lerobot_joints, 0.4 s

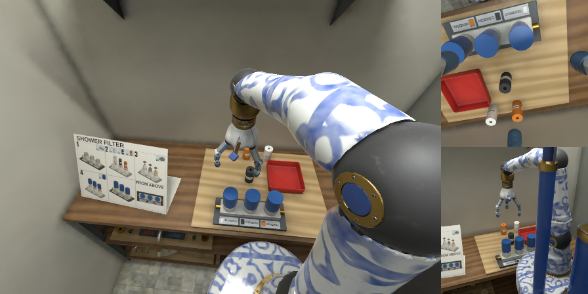R joints -27 3 -6 109 0 68 -27, 406 129 351, 0 0 -100, 68 73 0, 120, tips 0 -68 147, 59 34 147, -59 34 147. Torso joints 556. Base. Head 5 47. Camera 19 157 820, 68 5 -73, 8 -100 0
{"j1.pos": -26.6, "j2.pos": 3.3, "j3.pos": -6.5, "j4.pos": 108.9, "j5.pos": 0.5, "j6.pos": 67.9, "j7.pos": -26.8, "grip.pos": 85, "thumb_x.pos": 0.0, "thumb_y.pos": -67.9, "thumb_z.pos": 147.0, "index_x.pos": 58.8, "index_y.pos": 34.3, "index_z.pos": 147.1, "middle_x.pos": -58.8, "middle_y.pos": 34.3, "middle_z.pos": 147.1, "t1.pos": 556.1, "forward.pos": 0.0, "left.pos": 0.0, "turn_left.pos": 0.0, "pan.pos": 4.5, "tilt.pos": 47.1}

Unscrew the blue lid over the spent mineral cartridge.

{"j1.pos": -24.7, "j2.pos": 3.0, "j3.pos": -9.7, "j4.pos": 115.9, "j5.pos": 0.8, "j6.pos": 61.2, "j7.pos": 16.6, "grip.pos": 66, "thumb_x.pos": 0.0, "thumb_y.pos": -57.6, "thumb_z.pos": 147.0, "index_x.pos": 44.2, "index_y.pos": 25.8, "index_z.pos": 147.0, "middle_x.pos": -44.2, "middle_y.pos": 25.9, "middle_z.pos": 147.0, "t1.pos": 556.1, "forward.pos": 0.0, "left.pos": 0.0, "turn_left.pos": 0.0, "pan.pos": 4.5, "tilt.pos": 47.1}
